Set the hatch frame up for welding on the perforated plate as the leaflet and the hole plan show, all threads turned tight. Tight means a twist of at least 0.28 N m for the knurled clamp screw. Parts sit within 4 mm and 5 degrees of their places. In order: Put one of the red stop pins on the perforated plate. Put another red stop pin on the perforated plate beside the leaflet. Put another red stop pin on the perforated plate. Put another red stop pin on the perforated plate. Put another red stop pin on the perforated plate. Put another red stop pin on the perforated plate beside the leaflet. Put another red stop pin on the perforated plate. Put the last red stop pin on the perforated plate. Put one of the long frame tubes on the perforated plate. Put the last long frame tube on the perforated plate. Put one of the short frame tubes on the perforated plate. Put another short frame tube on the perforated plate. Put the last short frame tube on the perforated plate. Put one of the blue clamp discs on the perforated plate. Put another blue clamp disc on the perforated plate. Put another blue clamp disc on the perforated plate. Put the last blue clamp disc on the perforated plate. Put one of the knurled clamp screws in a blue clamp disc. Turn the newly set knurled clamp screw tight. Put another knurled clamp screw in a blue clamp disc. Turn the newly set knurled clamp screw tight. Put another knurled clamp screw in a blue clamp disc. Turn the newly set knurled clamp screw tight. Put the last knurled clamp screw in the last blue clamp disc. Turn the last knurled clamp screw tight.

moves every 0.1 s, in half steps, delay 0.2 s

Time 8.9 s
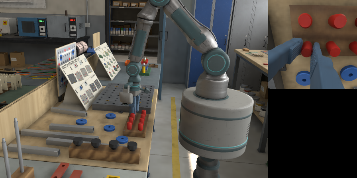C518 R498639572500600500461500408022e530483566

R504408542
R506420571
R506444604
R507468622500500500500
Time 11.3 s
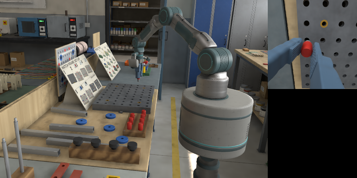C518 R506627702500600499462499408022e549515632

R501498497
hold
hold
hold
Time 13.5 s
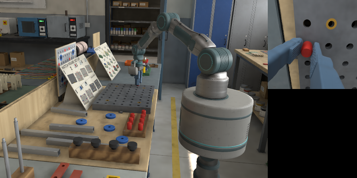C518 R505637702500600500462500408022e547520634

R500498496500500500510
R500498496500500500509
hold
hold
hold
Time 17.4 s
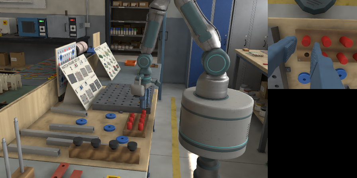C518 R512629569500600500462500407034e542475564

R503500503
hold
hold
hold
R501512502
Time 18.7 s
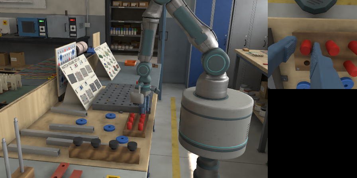C518 R512641570500600500462500407023e530484567

R502494499
R502478499
R500454500
R498428505
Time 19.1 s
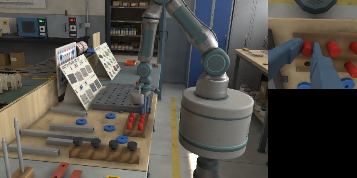C518 R512640570500600500462500408022e532483566

R493412516
R478418541
R459434569
R443460594
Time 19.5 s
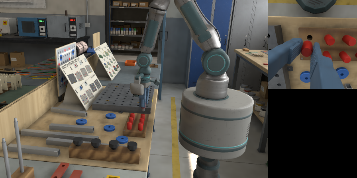C518 R510625573499600500462500407022e546473566

R436478608
R432492614
R431496617
R431498617
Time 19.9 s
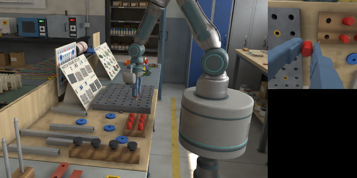C518 R497619594500600499462499407022e545475575

R431498617
R429498617
R429498617
R429498617
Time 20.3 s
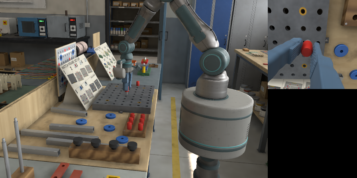C518 R485619614500600499462499407022e540481584

R429498617
R428498616
R428500616
R429502613
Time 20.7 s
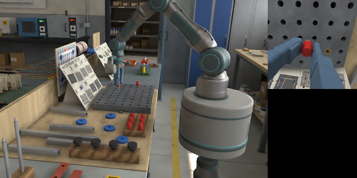C518 R469619641500600499462500407022e531496599

R431508612
R437522599
R448538584
R467546552
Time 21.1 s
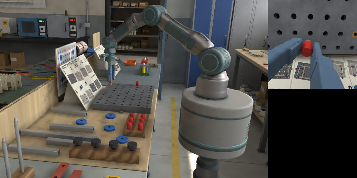C518 R457620661500600499462500407022e525510608

R484542524
R495524504
hold
hold
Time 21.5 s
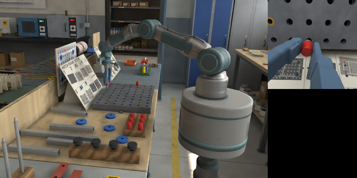C518 R450629671500600500462500407022e520530615

hold
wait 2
R502496495
R501496493
hold
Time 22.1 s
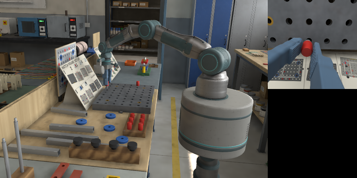C518 R450629671500600500462500407022e520530615

R502496495
hold
hold
R501506497
R501518497
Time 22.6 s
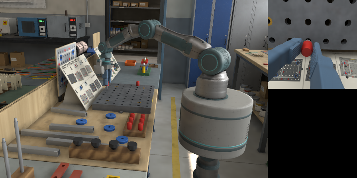C518 R450629670500600500462500407022e520530615

R501526497
R501524497500500500500
R503522497
R503520497
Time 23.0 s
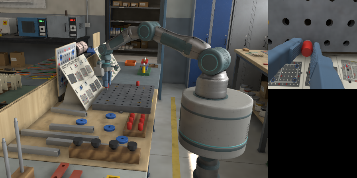C518 R450634670500600500462500407022e520533615

R503512497
hold
hold
R501500497500500500510
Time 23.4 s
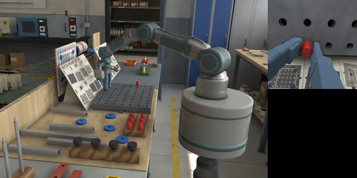C518 R450637670500600500462500407022e519534616

R501500497500500500509
hold
hold
hold
hold
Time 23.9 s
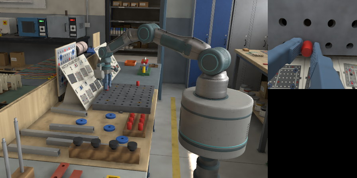C518 R450637670500600500462500407022e519535616

R503496497
hold
hold
R500494496
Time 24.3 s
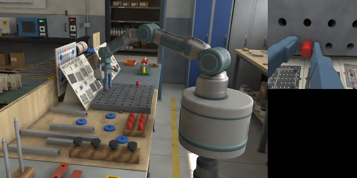C518 R450638670500600500462500407031e519535616

R500480494
R500458494
R505440485
R515434468
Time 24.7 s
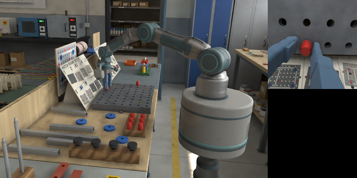C518 R450634670500600500462500407031e520532615

R528442437500500500503
R540458402
R551476376
R555488365
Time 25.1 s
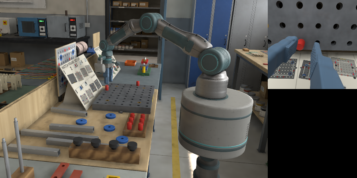C518 R455624659499600500462500407034e523514608

R558496362
R557498360
R557498360
R557498360
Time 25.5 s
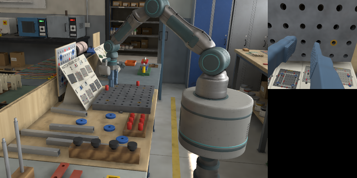C518 R466623632499600501462500408034e528496595

R557498360
R558498362
R558498362
R558498362
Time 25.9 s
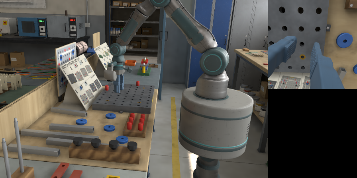C518 R477623605499600501462500408034e533485581

R558498362
R556500363
R554506368
R550514378
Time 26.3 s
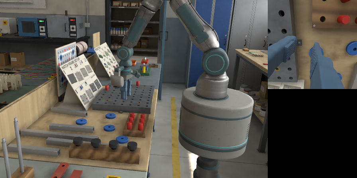C518 R488623577499600501462501408034e538478566

R539524406
R522532443
R510530477
hold
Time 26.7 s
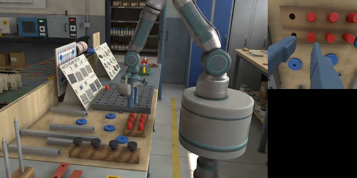C518 R496627558499600501462501408034e537477556

R502502499
hold
hold
hold
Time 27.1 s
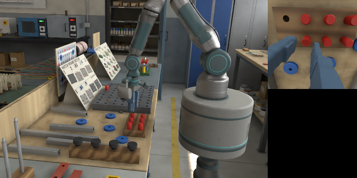C518 R496630557500600500462500407034e536478556

hold
R502498504
hold
R502498504
hold
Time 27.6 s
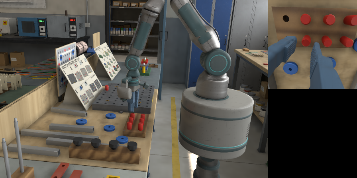C518 R496630557500600500462500407034e536479556

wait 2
R503512501
R503528501
R503542501
R503546501
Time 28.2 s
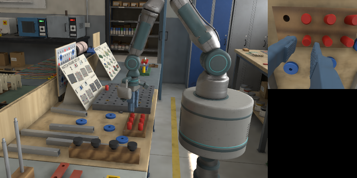C518 R496630557500600500462500407034e535479556

R503540503
R504528505500500500478
R504510505
hold
